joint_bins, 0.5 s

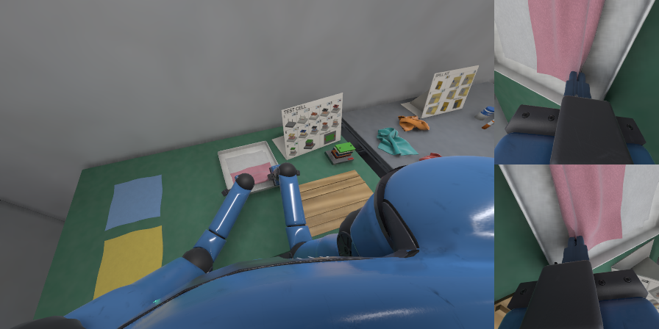R joints 13 -2 105 6 -79 -103, 507 -292 831, 43 0 -90, 90 0 43, 2. L joints -44 18 80 -18 -80 -45, 507 -111 832, 42 0 -91, -91 0 -42, 2. Torso joints 697. Base. Head -17 54. Camera 100 -22 1613, 55 -17 -81, -30 -95 0

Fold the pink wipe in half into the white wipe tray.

129 124 131 129 129 127 0 125 124 132 127 127 130 0 128 128 128 128 128 128
